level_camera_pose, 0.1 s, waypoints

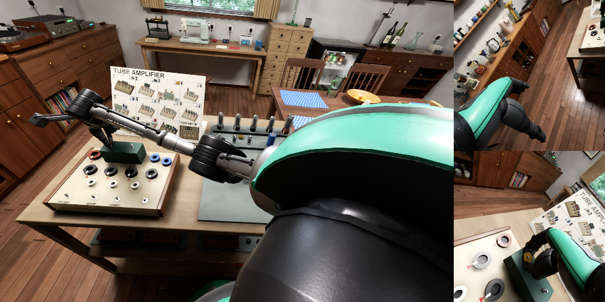R -387 423 452, -1 100 0, -50 -1 86, 15, tips 12 30 124, 24 60 125, 5 62 125, -10 43 56, -22 42 51. L -473 158 -229, 0 100 0, 77 0 -64, 96, tips 15 12 123, 21 -106 124, 4 -106 125, -13 -107 122, -28 -104 102. Base. Head -50 40. Camera 553, 5 69 72, 100 -7 0
R403606363499600500450499586015t500500500i500500500m500500500r500500500l500500500 L382539193500600500577500436096t500500500i500500500m500500500r500500500l500500500 B500500500 E500500

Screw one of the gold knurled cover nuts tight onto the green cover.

R403606363499600500450499587024t500495500i500506500m501505500r500499500l501499501 E501500
